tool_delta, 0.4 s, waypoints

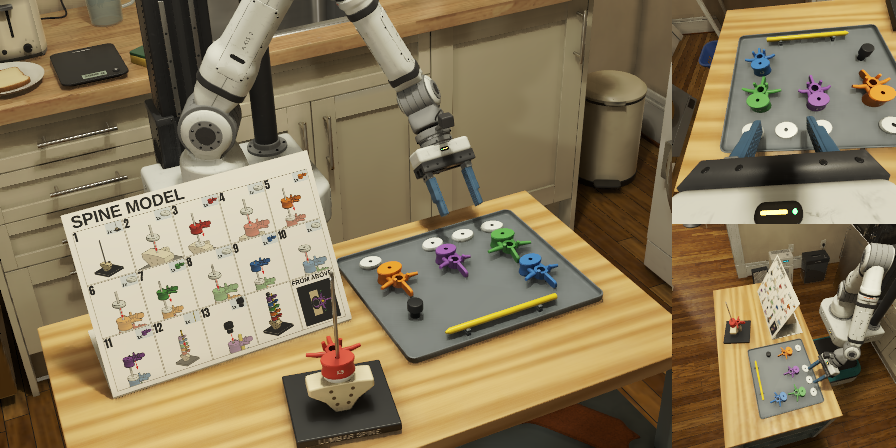R 178 980 1565, 30 72 -63, -91 1 -42, 64. Base. Camera 1893, -3 54 84, 100 6 0

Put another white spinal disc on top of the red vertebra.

R495500506499499499500 B500500500
